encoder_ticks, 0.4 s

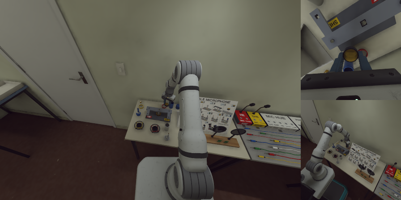R joints 1 50 91 2 40 -148, 647 -3 123, -2 2 -100, 56 83 1, 37. Torso joints 596. Base. Camera 4 151 848, 69 0 -72, 1 -100 0
2056,2619,3088,2069,2498,364,37,596,0,0,2048

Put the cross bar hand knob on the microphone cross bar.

1987,2571,3157,2065,2469,244,32,596,0,0,2048
